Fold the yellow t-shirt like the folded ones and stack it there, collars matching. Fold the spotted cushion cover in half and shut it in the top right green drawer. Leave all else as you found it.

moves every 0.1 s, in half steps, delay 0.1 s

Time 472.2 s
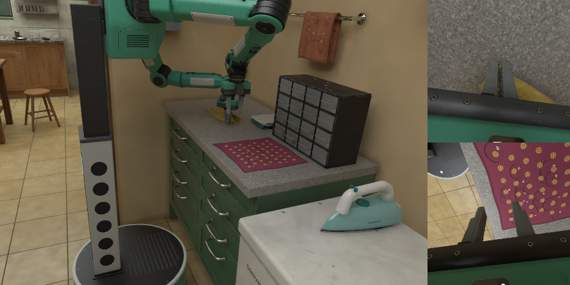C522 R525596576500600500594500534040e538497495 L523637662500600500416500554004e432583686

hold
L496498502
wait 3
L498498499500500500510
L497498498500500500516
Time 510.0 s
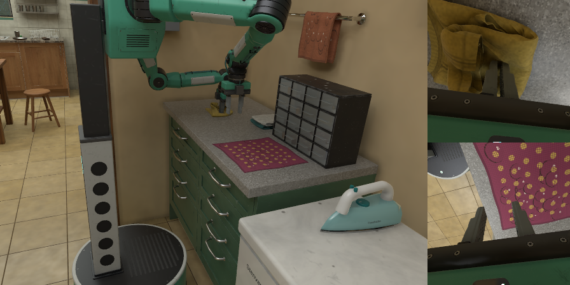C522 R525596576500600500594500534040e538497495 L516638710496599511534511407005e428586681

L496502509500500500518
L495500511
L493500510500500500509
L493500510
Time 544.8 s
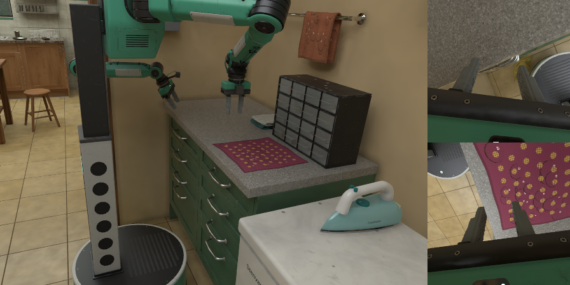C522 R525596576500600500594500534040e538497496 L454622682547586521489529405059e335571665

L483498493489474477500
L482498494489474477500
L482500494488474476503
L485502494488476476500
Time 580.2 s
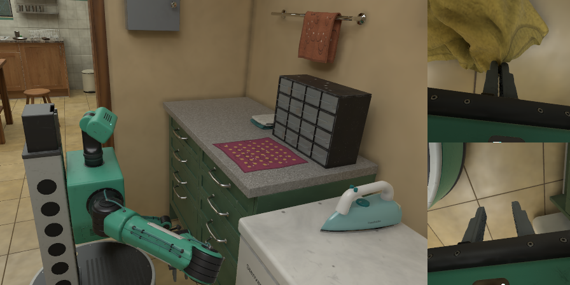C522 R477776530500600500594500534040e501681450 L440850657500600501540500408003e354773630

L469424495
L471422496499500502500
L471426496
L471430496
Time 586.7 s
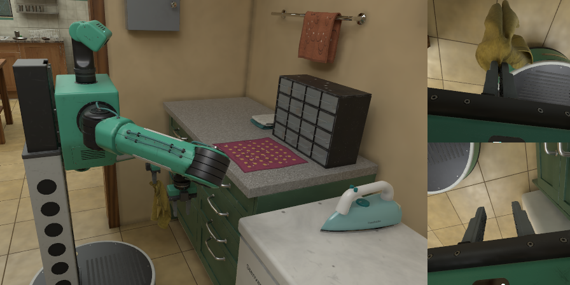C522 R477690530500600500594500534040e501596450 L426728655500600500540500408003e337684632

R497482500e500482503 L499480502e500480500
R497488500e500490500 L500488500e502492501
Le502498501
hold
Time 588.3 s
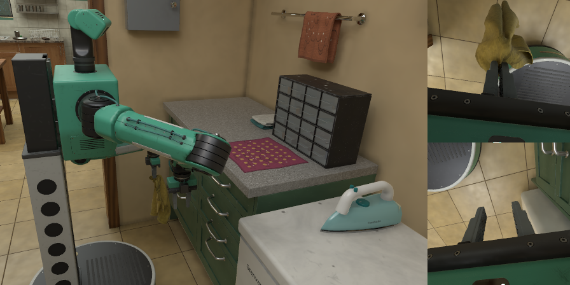C522 R477681530500600500594500534040e501586450 L426719656500600500540500408003e337675632

R497450500e500456497 L499450502e502460501
R497446500e500454497 L499446502e503460502
R498452499e500456500 L498452499e502460501
R500460500e500460500 L498460499e502460501
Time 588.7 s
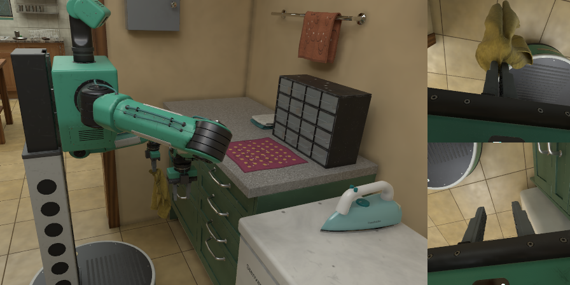C522 R477671530500600500594500534040e501577450 L426709656500600500540500408003e337666632

R500460500e502462501 L500460500e501460498
R498458499e502460501 L500458500e503460500
R497456500e500458500 L497456500e502460501
R497460500e502460501 L497460500e500460500
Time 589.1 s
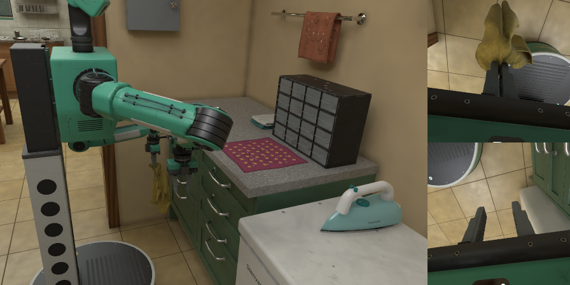C522 R477662530500600500594500534040e501568449 L426700656500600500540500408003e337657632

R498458499e502458501 L498458499e502458501
R498458499e502458501 L498458499e502458501
R497456500e500458500 L500456500e502460501
R497458500e500460500 L499458502e503460500
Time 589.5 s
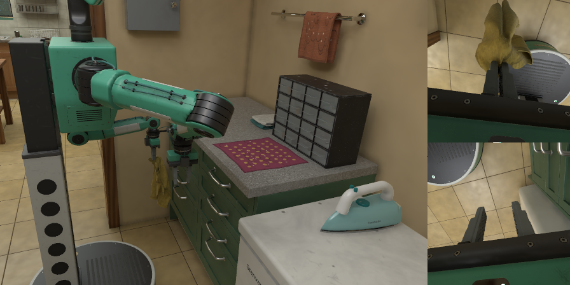C522 R477653530500600500594500534040e501559450 L426691655500600500540500408003e337648632

R500458500e502460501 L499458502e501458498
R500456500e502458501 L498458499e500458500
R497456500e502458501 L498458499e502460501
R497458500e502460501 L498458499e502460501
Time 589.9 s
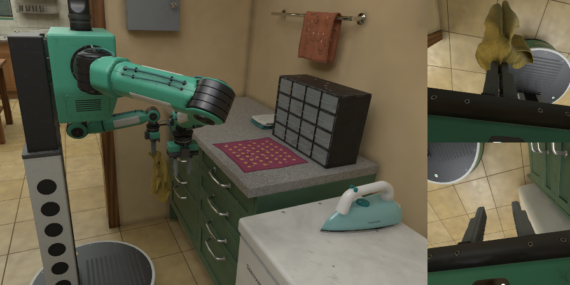C522 R477644530500600500594500534040e501550450 L426682656500600500540500408003e337639632

R498458499e500460500 L497456500e502460501
R498458499e500458500 L497458500e502460501
R497460500e502460501 L497460500e503460500
R497458500e502460501 L500458500e503460500
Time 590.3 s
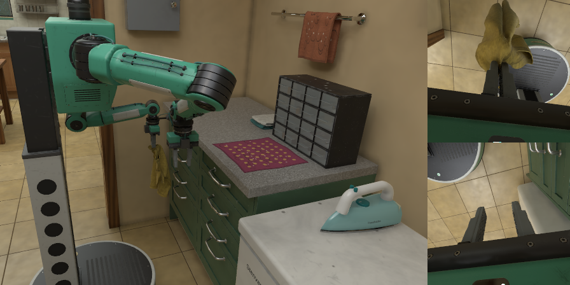C522 R477635530500600500594500534040e501541449 L426673656500600500540500408003e337630632

R497456500e500458500 L500456500e503460500
R498458499e502458501 L498460499e502460501
R498460499e502460501 L498460499e500460500
R499456502e500458500 L497456500e502458501
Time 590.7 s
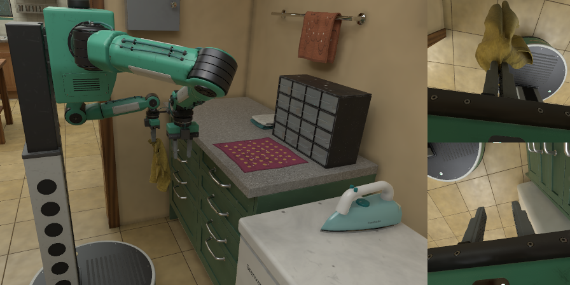C522 R477626530500600500594500534040e501532450 L426664656500600500540500408003e337621632

R497458500e502460501 L497458500e503458500
R497460500e502460501 L497460500e503460500
R498456499e500458500 L500456500e502460501
R498456499e500458500 L500456500e502458501
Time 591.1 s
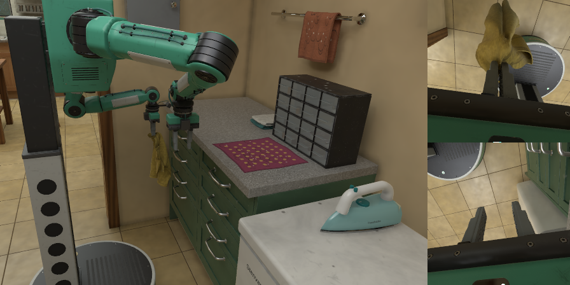C522 R477617530500600500594500534040e501523450 L426655656500600500540500408003e337612632

R497456500e502458501 L498456499e502458501
R497458500e500458503 L497458500e501460498
R497464500e500460503 L497464500e501460498
R498470499e502466504 L498472499e501460498
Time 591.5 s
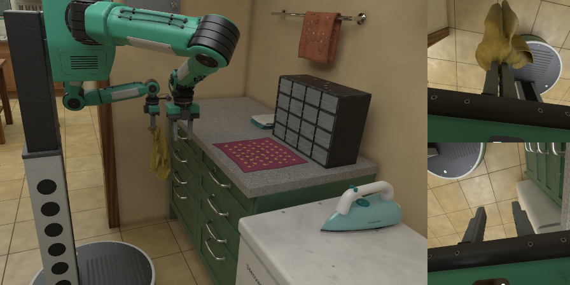C522 R477608530500600500594500534040e501514450 L426646656500600500540500408003e337603632

R498478499e502476504 L498478499e500472500
R497486500e500486503 L497486500e502486501
Le502496501
hold
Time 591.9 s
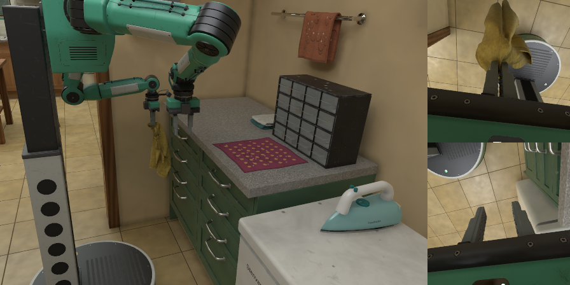C522 R477604530500600500594500534040e501509450 L426642655500600500540500408003e337597632

hold
hold
hold
hold
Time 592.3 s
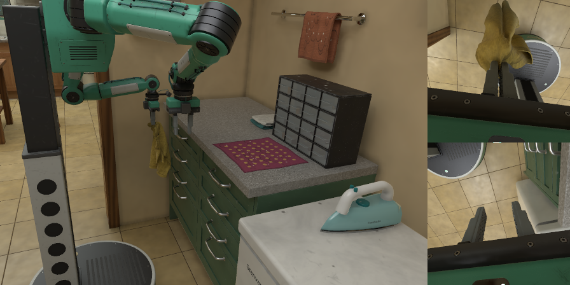C522 R477604530500600500594500534040e501508450 L426642656500600500540500408003e337597632

hold
hold
L508480499502500494500
L518460499504502488500
L528442498507502483500
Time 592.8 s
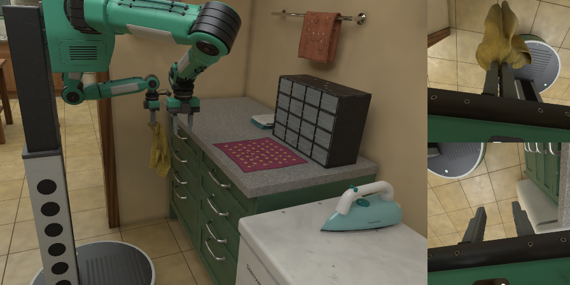C522 R477604530500600500594500534040e501508450 L427640656501600500540500408003e337597632

L538428498510500480500
L544420497509500477500
L544420497508500479500
L544420497508500479500
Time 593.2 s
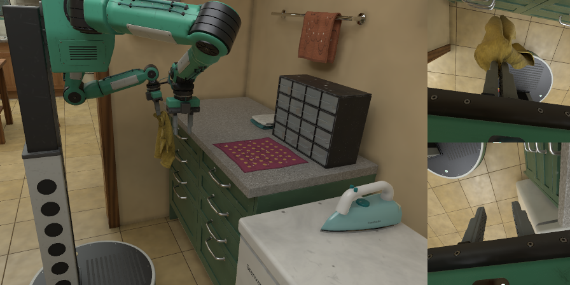C522 R477603530500600500594500534040e501508450 L435626655516599506539500408003e339597632

L544420497510500480500
L544420497510500480500
L544420497507500480500
L546420499507500480500
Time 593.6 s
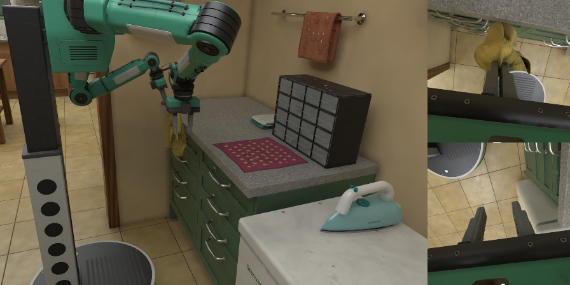C522 R477603530500600500594500534040e501508450 L445609655530594513539500408003e346598634

L546422499509500481500
L547420497509500481500
L547420497509500481500
L547422497507500483500
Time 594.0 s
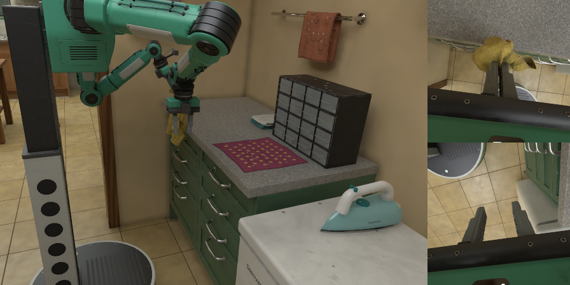C522 R477603530500600500594500534040e501508450 L456591654543588518539500408003e358599637

L546422499506500482500e574496507
L550424499505500484500
L552428500505500486500
L556430501505500489500
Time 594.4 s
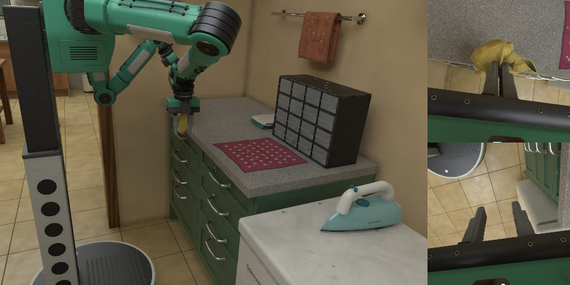C522 R477603530500600500594500534040e501508450 L466575654554581522539500408003e374598639

L558432502504500491500
L561436505503500492500
L562440506503500492500
L566442508503500492500
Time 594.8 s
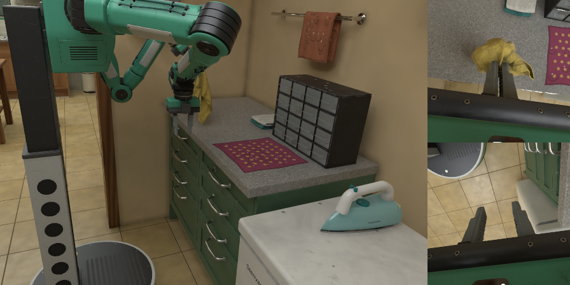C522 R477603530500600500594500534040e501508450 L480561654559577525539500408003e393593642

L564446507
L554458507501500496500
L539472508
L516486505
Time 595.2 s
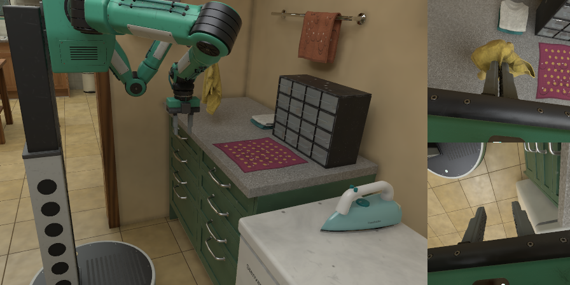C522 R477603530500600500594500534040e501508450 L494550656561575526539500408003e408586645

L502494501
hold
hold
L497498500
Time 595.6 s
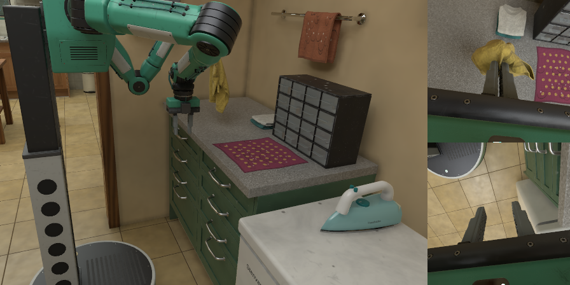C522 R477603530500600500594500534040e501508450 L497548656562574526539500408003e411584645

hold
hold
L494498501
hold
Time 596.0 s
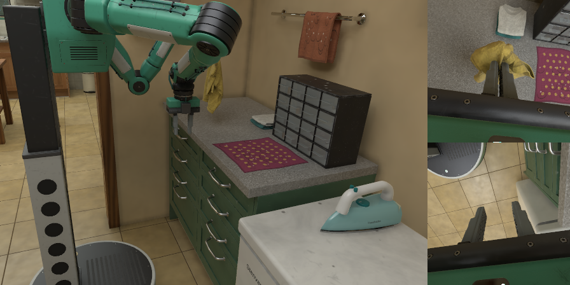C522 R477603530500600500594500534040e501508450 L497548656562574526539500408003e411584645

hold
hold
hold
hold
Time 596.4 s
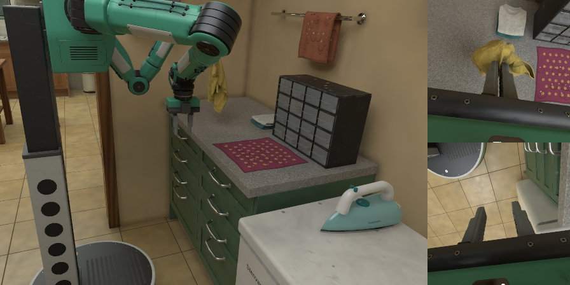C522 R477603530500600500594500534040e501508450 L496548656562574526539500408003e410584645

hold
hold
hold
hold
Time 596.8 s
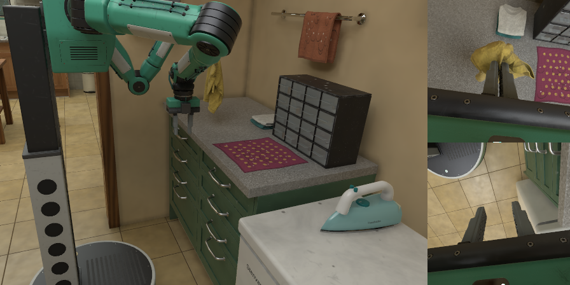C522 R477603530500600500594500534040e501508450 L496548656562574526539500408003e410584645

hold
hold
hold
hold
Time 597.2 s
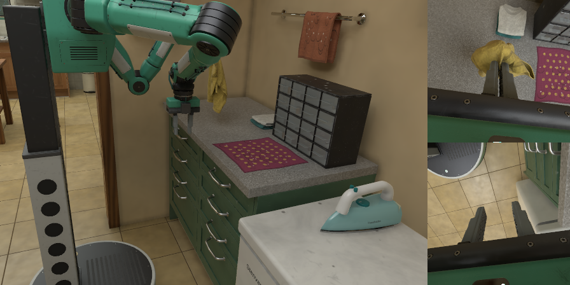C522 R477603530500600500594500534040e501508450 L496548656562574526539500408003e410584645

hold
hold
hold
hold
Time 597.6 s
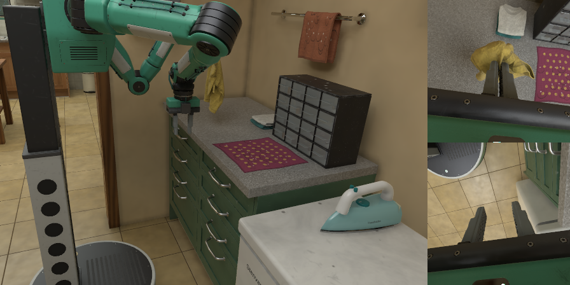C522 R477603530500600500594500534040e501508450 L496548656562574526539500408003e410584645

hold
hold
hold
hold
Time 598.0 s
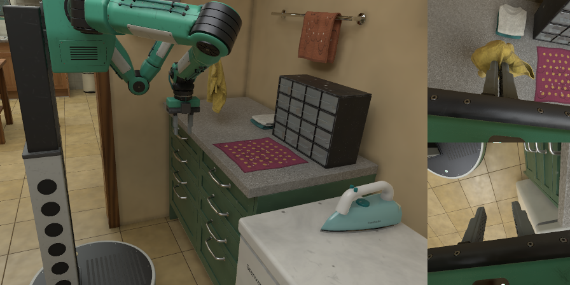C522 R477603530500600500594500534040e501508450 L496548656562574526539500408003e410584645

hold
hold
hold
hold
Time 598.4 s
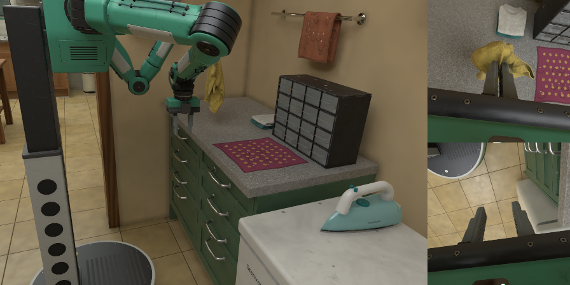C522 R477603530500600500594500534040e501508450 L496548656562574526539500408003e410584645

hold
hold
hold
hold
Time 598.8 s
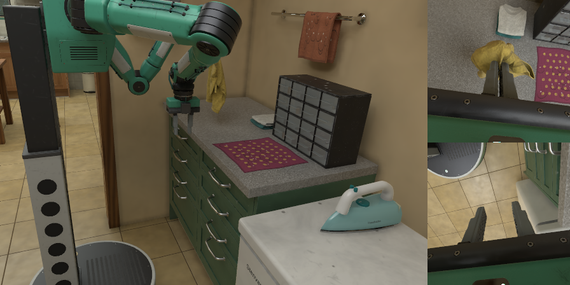C522 R477603530500600500594500534040e501508450 L496548656562574526539500408003e410584645

R509494514506500502500
R521490533514498505503
R532486551521498508500
R540484564526498512500
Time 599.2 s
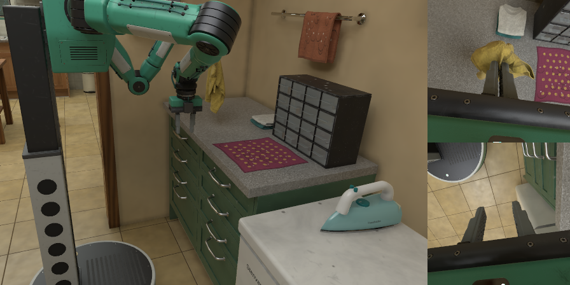C522 R479603533498600505594500534043e501508449 L496548656562574526539500408003e410584645

R543482573531498512500
R541482577531498512504e506502512
R538484577531498512500e510502517
R535486578532498511500e510508520
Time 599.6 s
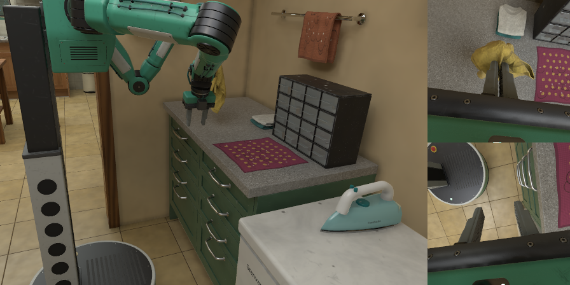C522 R489599548489596525593502536047e501508450 L497548656562574526539500408003e410584645

R531488577532498511500
R528488577533498512504 L497496500
R525490578532500514500
R522490578532500514500
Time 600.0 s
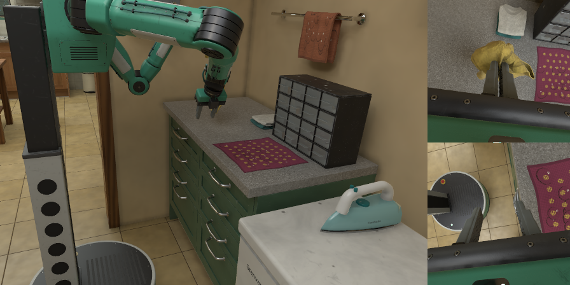C522 R496597565480586547592501538051e503511454 L497548656562574526539500408003e411584645

R518492580532500511500
R516494581532500511504
R513494581531500512500
R512494583531500512500
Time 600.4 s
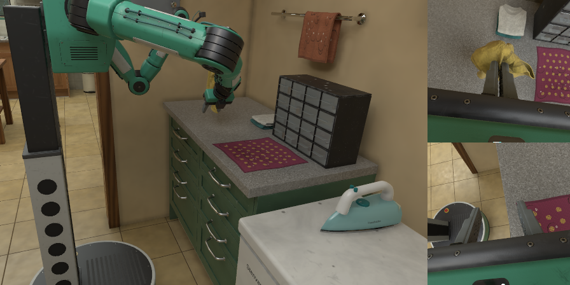C522 R502595582472570565592501539055e504523461 L497548656562574526539500408003e411584645

R509494586533500512500
R506494586533500512504
R502496586531500512500
R500496582529500511500
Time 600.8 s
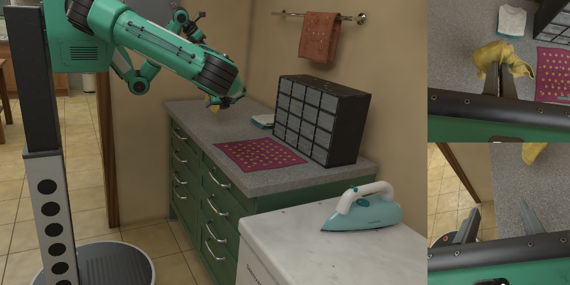C522 R505594601466550580592501539059e502540470 L497548656562574526539500408003e411584645

R499496569526500509500
R496498549518500506500
R497498525509500504500
hold
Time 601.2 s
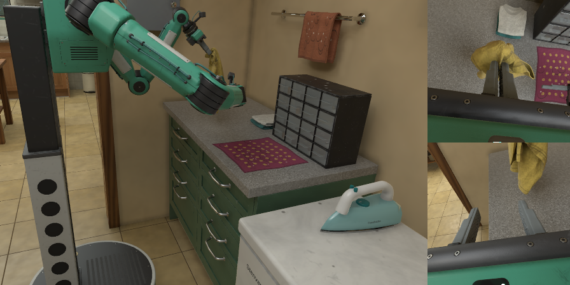C522 R505594616462532587592500540059e497554481 L497548656562574526539500408003e411584645

hold
hold
hold
hold
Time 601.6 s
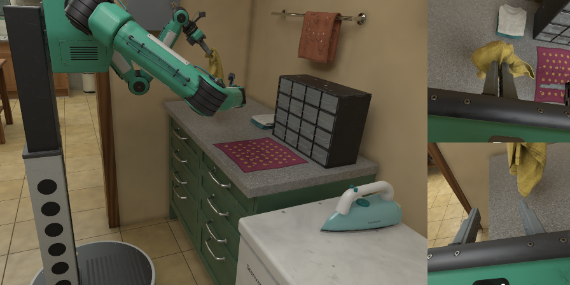C522 R505593616462531587592500540059e497555482 L496548656562574526539500408003e411584645

hold
R497498500
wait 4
R495500516504500501496
R494502532508502503488
